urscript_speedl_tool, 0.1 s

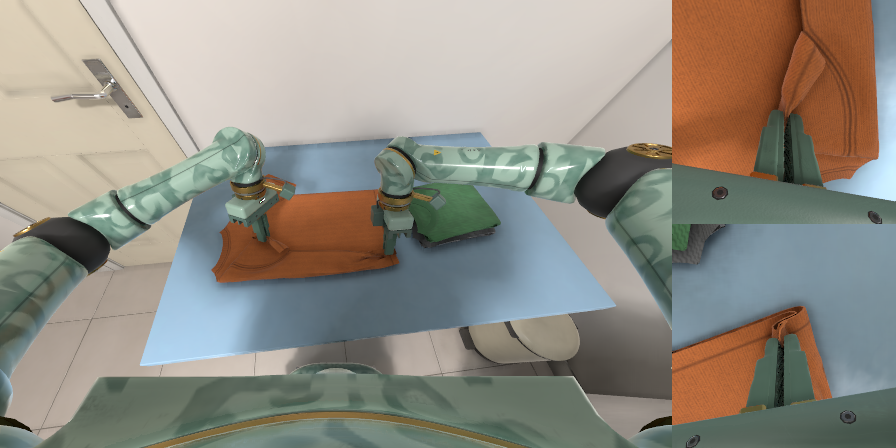R 125 475 252, 3 94 -35, 8 -35 -93, 3. L -178 472 285, 1 95 -30, -40 -27 -88, 3. Base. Head 0 56. Camera 506, 0 83 56, 100 0 0

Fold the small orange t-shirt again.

speedl(in_tool([0.000, 0.000, 0.000, -0.04, -0.02, 0.00]), a=5) # right
rq_move(248) # right
speedl(in_tool([-0.004, -0.012, 0.007, -0.04, 0.06, 0.04]), a=5) # left
rq_move(248) # left
set_base([0.000, 0.000, 0.00])
set_head([0.00, 0.00])
